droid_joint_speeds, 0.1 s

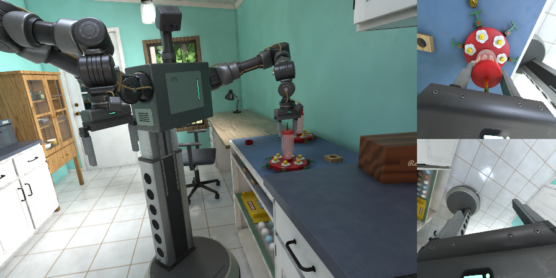R joints -3 119 8 135 -71 23 142, 315 -472 309, 0 0 -100, 0 -100 0, 110. L joints 111 42 -122 118 -67 6 -63, 462 305 183, 0 0 -100, -71 -71 0, 58. Torso joints 776. Base. Camera 893 -768 481, -63 73 -25, 77 63 -10

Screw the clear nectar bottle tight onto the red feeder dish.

[0.00, -0.01, 0.00, 0.00, 0.00, -0.01, 0.00, 0.00, 0.08, -0.04, -0.15, 0.01, 0.12, 0.02, -1.96, 0.57, 0.002, 0.000, 0.000, 0.00]
